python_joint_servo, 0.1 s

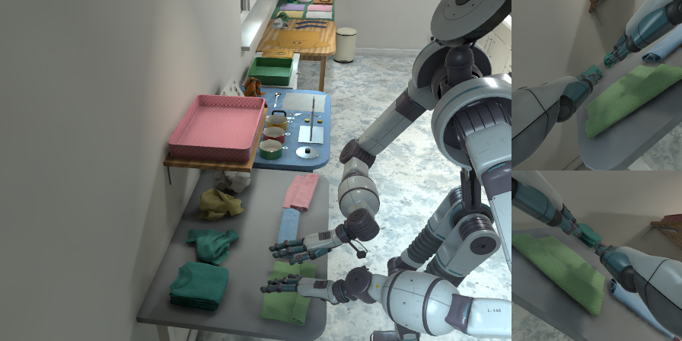R joints 46 12 -89 107 -21 -93 83, 457 198 776, 28 -2 -96, 96 8 28, 35, tips 72 128 92, 38 177 120, 6 190 126. L joints -15 65 -14 121 -9 -28 65, 462 383 773, 28 0 -96, -94 18 -28, 35, tips 72 -128 92, 38 -177 120, 6 -190 126. Torso joints 535. Base. Camera 456 1285 1892, 13 -82 -56, -99 -15 -1
right.servo_j([0.809, 0.201, -1.551, 1.875, -0.364, -1.625, 1.440])
right.gripper.move(0.035)
right.move_thumb(0.072, 0.128, 0.092)
right.move_index(0.038, 0.177, 0.120)
right.move_middle(0.006, 0.190, 0.126)
left.servo_j([-0.255, 1.141, -0.251, 2.105, -0.160, -0.496, 1.135])
left.gripper.move(0.035)
left.move_thumb(0.072, -0.128, 0.092)
left.move_index(0.038, -0.177, 0.120)
left.move_middle(0.006, -0.190, 0.126)
torso.move(0.535)
base.move(0.000, 0.000, 0.000)

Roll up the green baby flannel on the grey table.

right.servo_j([0.813, 0.174, -1.502, 1.910, -0.268, -1.693, 1.392])
right.gripper.move(0.036)
left.servo_j([-0.141, 1.282, -0.367, 2.152, 0.024, -0.526, 1.078])
left.move_index(0.037, -0.177, 0.119)
left.move_middle(0.006, -0.190, 0.125)
